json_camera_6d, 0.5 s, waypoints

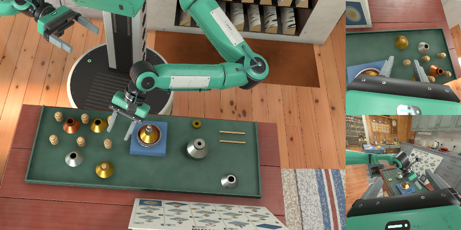R -268 -226 1149, 82 55 -15, -50 58 -64, 110. L -170 53 1224, -41 80 43, -89 -45 -1, 49. Base. Camera 1233, 7 -48 -88
{"right": {"position": [-0.268, -0.226, 1.149], "rotation": [0.266, -0.606, -0.750, -0.500, 0.579, -0.644], "gripper": 0.110}, "left": {"position": [-0.170, 0.053, 1.224], "rotation": [-0.189, 0.390, -0.901, -0.892, -0.452, -0.009], "gripper": 0.049}, "base": [0.000, 0.000, 0.000]}

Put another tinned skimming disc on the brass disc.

{"right": {"position": [-0.267, -0.227, 1.149], "rotation": [0.265, -0.607, -0.749, -0.499, 0.578, -0.645], "gripper": 0.110}, "left": {"position": [-0.283, 0.096, 1.238], "rotation": [-0.136, 0.375, -0.917, -0.800, -0.587, -0.121], "gripper": 0.010}, "base": [0.000, 0.000, 0.000]}
